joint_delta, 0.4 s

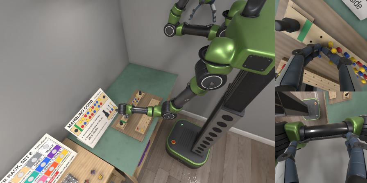R joints 0 78 130 0 112 0, 261 -219 1526, 0 0 -100, 100 0 0, 126, tips 0 -75 146, 12 74 147, -12 74 147. L joints 23 18 71 39 -80 99, 580 356 852, 0 0 -100, 59 -81 0, 3, tips 0 11 146, 12 -8 146, -12 -10 146. Torso joints 726. Base. Camera 77 759 1898, 42 -50 -76, -83 -55 -9

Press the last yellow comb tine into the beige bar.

L521451668493410579508t500504500i500495500m500496500 B500500500
